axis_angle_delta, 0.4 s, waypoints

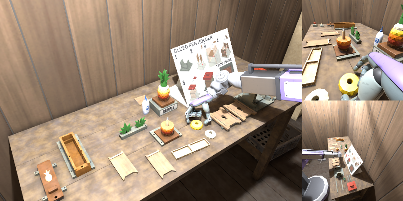R 487 394 20, -51 23 -83, 40 92 0, 38, tips 15 8 116, 15 87 117, 6 37 87, -9 32 78, -19 32 70. Base. Camera -199 818 756, 75 -23 -62, -29 -96 -1

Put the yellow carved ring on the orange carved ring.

position: -0.2 0.1 -1.0; rotation: -0.78 -0.48 -0.41 0.1; thumb: 0.0 0.0 0.0; index: 0.0 0.0 0.0; middle: 0.0 0.0 0.0; ring: 0.0 0.0 0.0; little: 0.1 0.1 0.0
base: 0.0 0.0 0.0
